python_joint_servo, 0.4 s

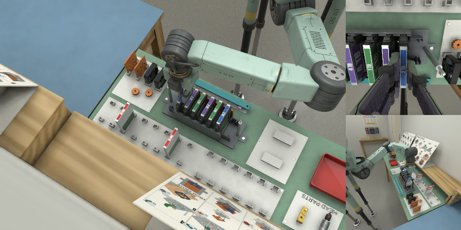R joints -31 108 74 114 67 96 101, 586 -211 120, 1 0 -100, -14 -99 0, 9. Torso joints 594. Base. Camera 1029 35 1146, -33 -22 -92, -39 92 -9
arm.servo_j([-0.534, 1.893, 1.291, 1.987, 1.168, 1.682, 1.759])
arm.gripper.move(0.009)
torso.move(0.594)
base.move(0.000, 0.000, 0.000)

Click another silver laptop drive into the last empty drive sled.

arm.servo_j([-0.534, 1.884, 1.302, 1.996, 1.176, 1.674, 1.755])
arm.gripper.move(0.024)
